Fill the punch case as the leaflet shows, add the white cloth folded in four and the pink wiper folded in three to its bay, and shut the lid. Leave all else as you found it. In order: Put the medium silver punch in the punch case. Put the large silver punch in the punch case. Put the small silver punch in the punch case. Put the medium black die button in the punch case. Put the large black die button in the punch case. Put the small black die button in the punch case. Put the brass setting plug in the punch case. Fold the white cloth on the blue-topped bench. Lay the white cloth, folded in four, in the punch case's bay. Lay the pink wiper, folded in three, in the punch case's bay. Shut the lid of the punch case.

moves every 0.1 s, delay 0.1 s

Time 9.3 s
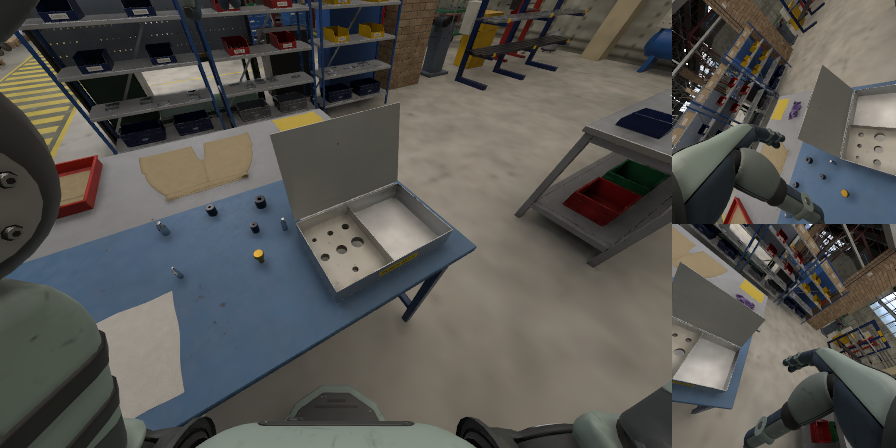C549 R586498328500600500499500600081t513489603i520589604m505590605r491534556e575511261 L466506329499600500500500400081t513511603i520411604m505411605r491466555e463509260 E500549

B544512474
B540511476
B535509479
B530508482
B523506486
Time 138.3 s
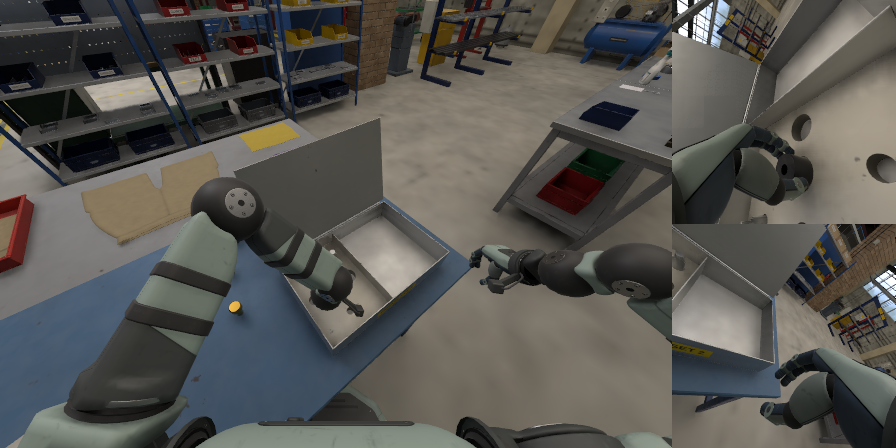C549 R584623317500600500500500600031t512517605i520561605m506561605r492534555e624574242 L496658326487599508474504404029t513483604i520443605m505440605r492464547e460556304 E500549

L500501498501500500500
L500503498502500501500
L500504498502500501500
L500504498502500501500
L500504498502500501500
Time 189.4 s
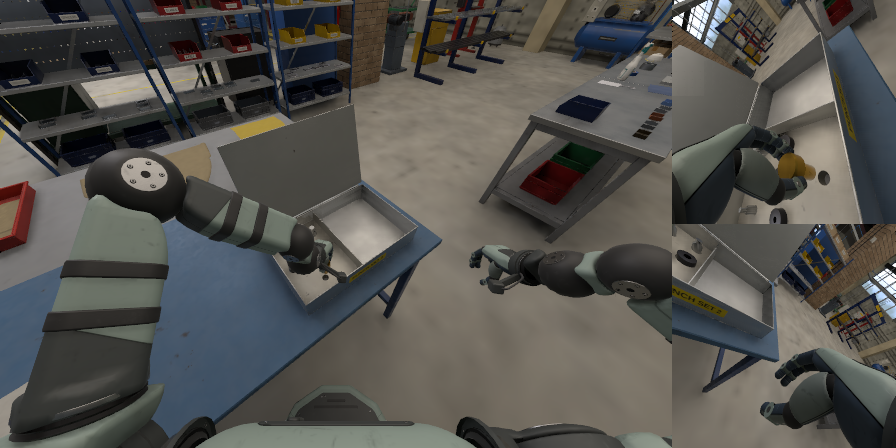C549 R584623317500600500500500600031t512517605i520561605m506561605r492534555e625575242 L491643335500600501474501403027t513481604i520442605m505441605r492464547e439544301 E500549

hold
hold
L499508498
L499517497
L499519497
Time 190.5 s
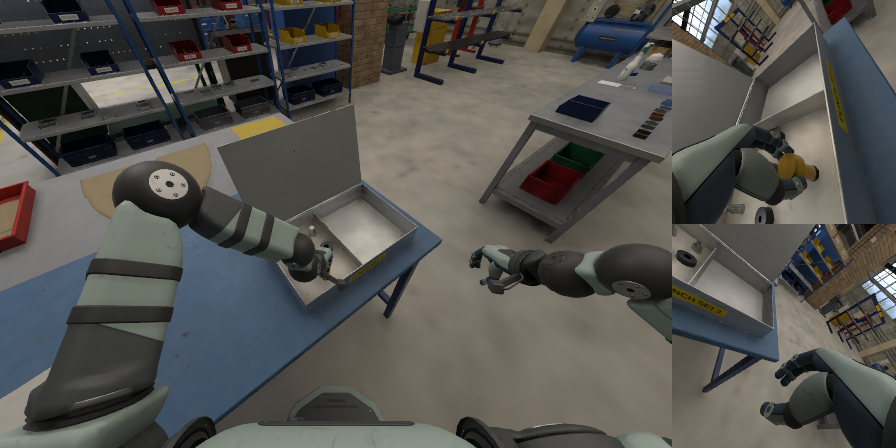C549 R584623317500600500500500600031t512517605i520561605m506561605r492534555e625575242 L490651335501600501475501403027t513481604i520442605m505441605r492464547e440550303 E500549

L498502499
L498504498
L499505498
L499505499
L499505499
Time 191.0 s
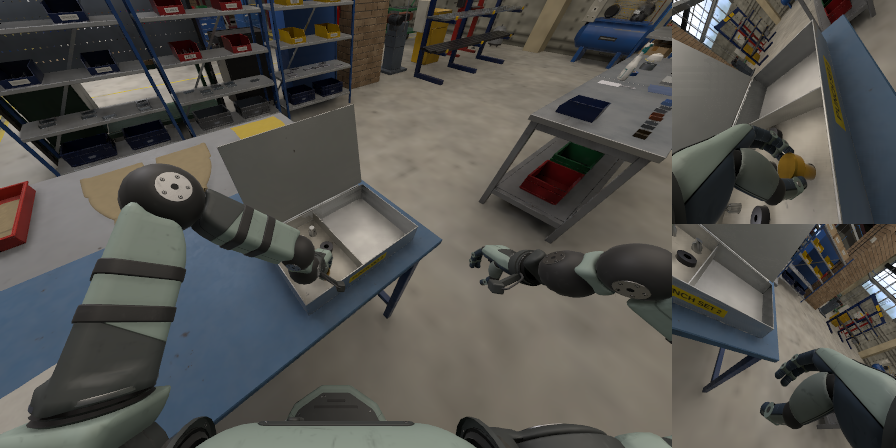C549 R584623317500600500500500600031t512517605i520561605m506561605r492534555e625575242 L490653335501600501475501403027t513481604i520442605m505441605r492464547e440551304 E500549

L499505499t500486497m500507498r500499500
L499505499
L499505498
L499505498e499508502
L499505499
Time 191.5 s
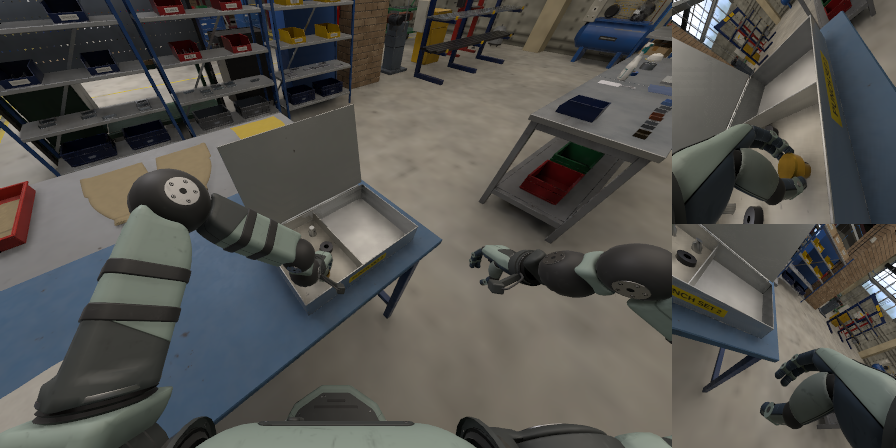C549 R584623317500600500500500600031t512517605i520561605m506561605r492534555e624575241 L490656335501600501475501403027t513481604i520442605m505441605r492464547e441554305 E500549

L499503499
hold
hold
hold
L499500499t500493499i500503499m500504499
Lt500501500i500501500m500501500
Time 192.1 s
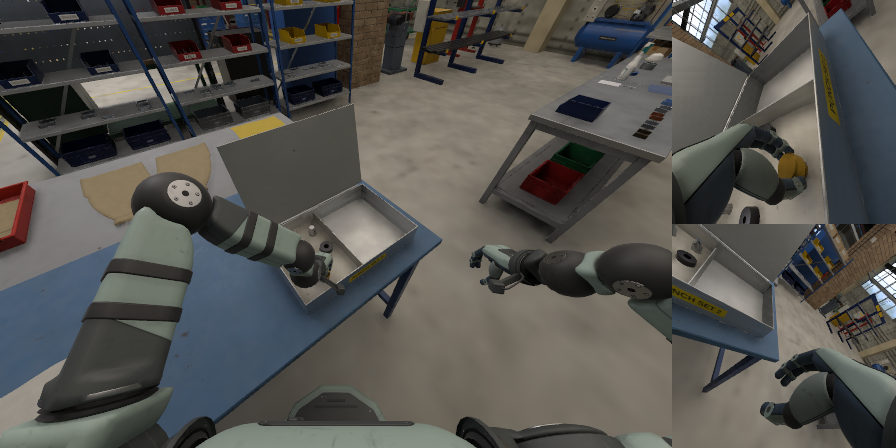C549 R584622317500600500500500600031t512517605i520561605m506561605r492534555e624575242 L490657335501600501475501403027t513481604i520442605m505441605r492463547e441556305 E500549

Li500499500m500499500
hold
Lt500500499i500499500m500499500
Lt500501500i500499500m500499500
Lt500505500i500495500m500495500
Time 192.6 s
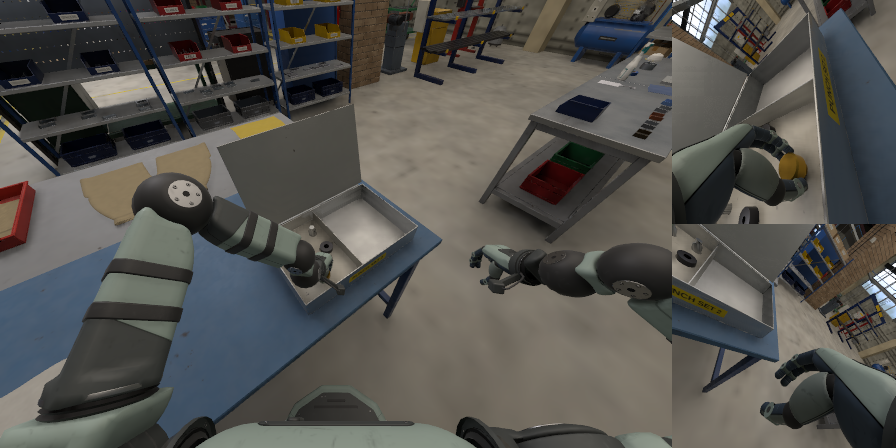C549 R584622317500600500500500600031t512517605i520561605m506561605r492534555e624575242 L490657335501600501475501403031t513483604i520440605m505439606r492463547e441556305 E500549

Lt500506500i500493500m500494499r500501504
Lt500504500
Lm500497500r500501504
Lr500501504
Lr500501504
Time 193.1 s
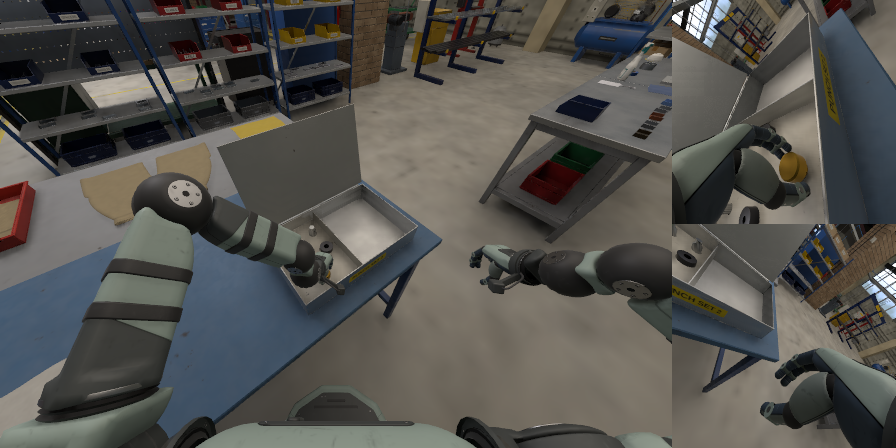C549 R584622318500600500500500600031t512517605i520561605m506561605r492534555e625575242 L490657335501600501475501403042t512488604i520433605m505433605r492465551e441556305 E500549

Lr500501504
hold
hold
R487502505 L499490499
R474506511e492453525 L499480499
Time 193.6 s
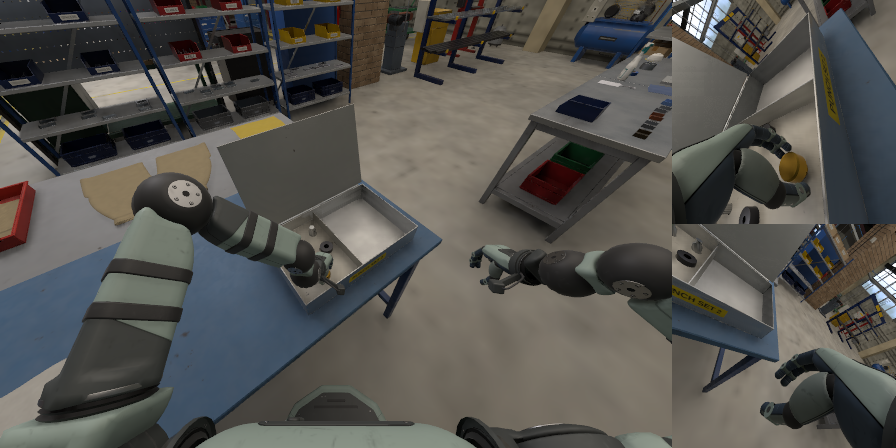C549 R584622318500600500500500600031t512517605i520561605m506561605r492534555e625575242 L490657335501600501475501403043t512488604i520433605m505432606r492466556e441556305 E500549

R462509517e483441541 L498472500
R454512520e471445555 L496469500
R452512522e461454561 L490468503500498500500
R452512522 L482472506500496500500
R452512522 L474480509500493500500
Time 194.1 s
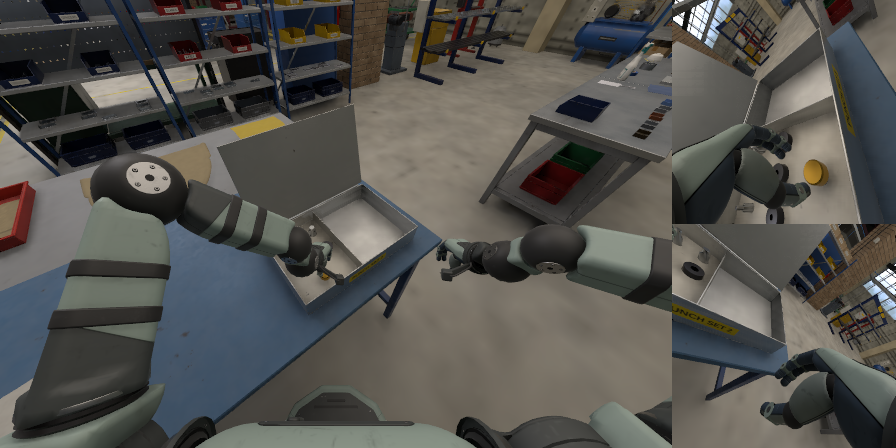C549 R565628327500600500500500600031t512517605i520561605m506561605r492534555e612547265 L488644336500600501476501403043t512488604i520433605m505432606r492466556e437545301 E500549

R452512522 L467489510500491500500
R453512522 L464494512500491500500
R453512522500499500500 L464497512500491500500
R454512521 L467498511501492500500
R457511519e459512527 L472498509501493500500
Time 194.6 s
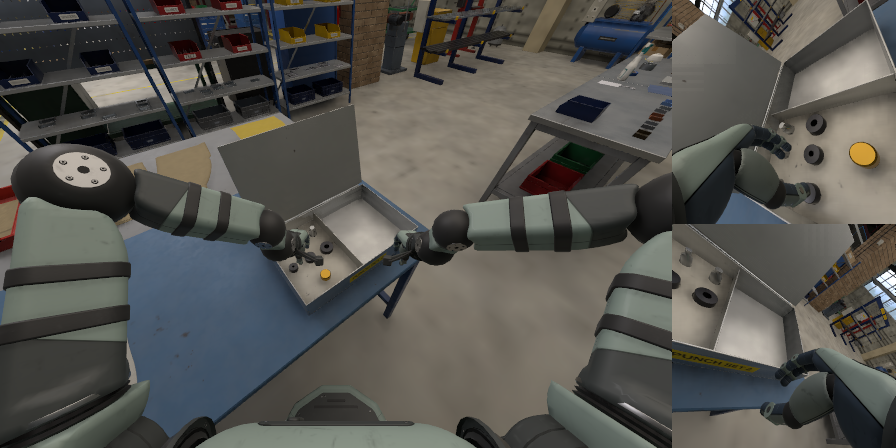C549 R540636339500600500500500600031t512517605i520561605m506561605r492534555e586542290 L473638342501600501490501400043t512488604i520433605m505432606r492466556e426541297 E500549

R467508514e469512519 L479498506500495500500
R478505509 L487499503500496501500
R490502504 L494499501
hold
R501499499 L501499499500500500500
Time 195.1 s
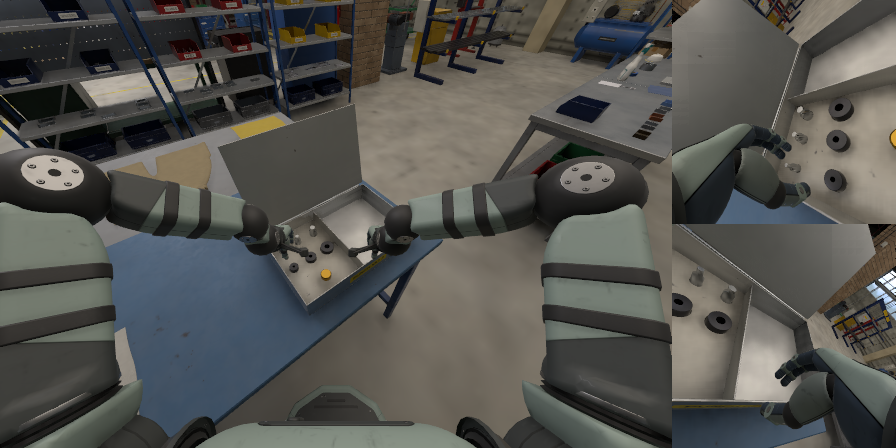C549 R525640346500600500500500600031t512517605i520561605m506561605r492534555e571545299 L463637345500600501499501400043t512488604i520433605m505432606r492466556e422541295 E500549

hold
hold
hold
L501499499
hold
hold
